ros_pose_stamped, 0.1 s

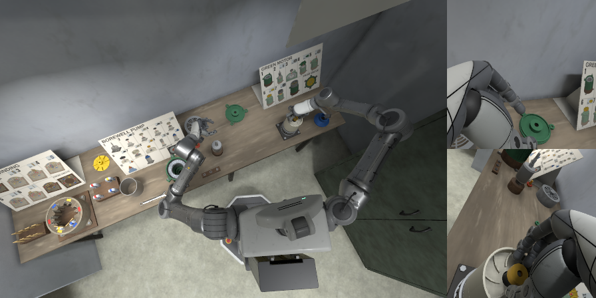R 615 -234 182, 2 0 -100, -6 100 0, 34, tips 14 25 134, 26 76 136, 6 76 135, -11 44 71. L 553 238 289, 19 -74 -64, -97 -26 0, 21, tips 14 -25 134, 17 -77 135, 7 -47 80, -11 -44 71. Base. Camera 97 202 1436, 28 -1 -96, -7 -100 -1
right_pose: {position: {x: 0.6151, y: -0.2341, z: 0.1820}, orientation: {x: -0.029, y: 1.000, z: 0.001, w: 0.011}}
right_gripper: {position: 0.0343}
right_thumb: {thumb_x: 0.0145, thumb_y: 0.0255, thumb_z: 0.1339}
right_index: {index_x: 0.0257, index_y: 0.0757, index_z: 0.1356}
right_middle: {middle_x: 0.0063, middle_y: 0.0761, middle_z: 0.1354}
right_ring: {ring_x: -0.0106, ring_y: 0.0438, ring_z: 0.0710}
left_pose: {position: {x: 0.5533, y: 0.2383, z: 0.2889}, orientation: {x: 0.717, y: -0.552, z: 0.336, w: 0.260}}
left_gripper: {position: 0.0207}
left_thumb: {thumb_x: 0.0144, thumb_y: -0.0250, thumb_z: 0.1337}
left_index: {index_x: 0.0167, index_y: -0.0768, index_z: 0.1354}
left_middle: {middle_x: 0.0070, middle_y: -0.0471, middle_z: 0.0796}
left_ring: {ring_x: -0.0110, ring_y: -0.0436, ring_z: 0.0714}
base: {forward: 0.0000, left: 0.0000, turn_left: 0.000}

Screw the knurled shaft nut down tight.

right_pose: {position: {x: 0.6149, y: -0.2376, z: 0.1809}, orientation: {x: -0.270, y: 0.963, z: -0.003, w: 0.001}}
right_gripper: {position: 0.0344}
right_thumb: {thumb_x: 0.0145, thumb_y: 0.0250, thumb_z: 0.1339}
right_middle: {middle_x: 0.0064, middle_y: 0.0760, middle_z: 0.1355}
right_ring: {ring_x: -0.0107, ring_y: 0.0438, ring_z: 0.0711}
left_pose: {position: {x: 0.5533, y: 0.2376, z: 0.2894}, orientation: {x: 0.717, y: -0.552, z: 0.336, w: 0.261}}
left_gripper: {position: 0.0206}
left_thumb: {thumb_x: 0.0146, thumb_y: -0.0250, thumb_z: 0.1338}
left_index: {index_x: 0.0167, index_y: -0.0762, index_z: 0.1354}
left_middle: {middle_x: 0.0070, middle_y: -0.0472, middle_z: 0.0798}
left_ring: {ring_x: -0.0110, ring_y: -0.0435, ring_z: 0.0710}
base: {forward: 0.0001, left: 0.0000, turn_left: 0.000}
